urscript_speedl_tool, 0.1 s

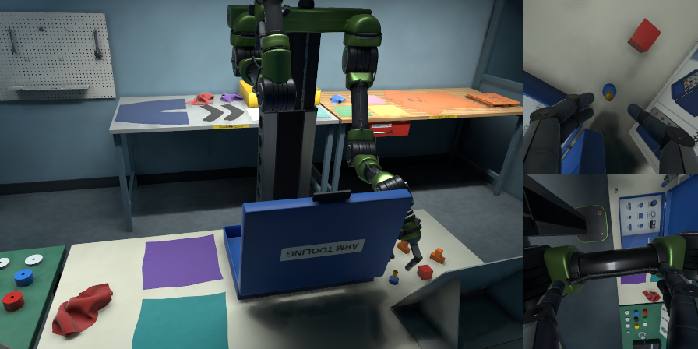R 6 196 1314, 0 100 0, 21 0 -98, 126, tips 0 -75 146, 12 74 147, -12 74 147. L 458 777 984, 0 100 0, 65 0 -76, 46, tips 0 32 145, 12 -31 147, -12 -31 146. Base. Camera 864, 1 44 90, 100 -3 0

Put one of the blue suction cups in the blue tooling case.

speedl(in_tool([0.000, 0.000, 0.000, 0.00, 0.00, 0.00]), a=5) # right
rq_move(0) # right
set_thumb([0.000, 0.000, 0.000]) # right
set_index([0.000, 0.000, 0.000]) # right
set_middle([0.000, 0.000, 0.000]) # right
speedl(in_tool([-0.011, 0.000, 0.036, 0.00, 0.00, 0.00]), a=5) # left
rq_move(175) # left
set_thumb([0.000, -0.040, 0.001]) # left
set_index([0.000, 0.061, -0.009]) # left
set_middle([0.000, 0.034, 0.001]) # left
set_base([0.000, 0.000, 0.00])
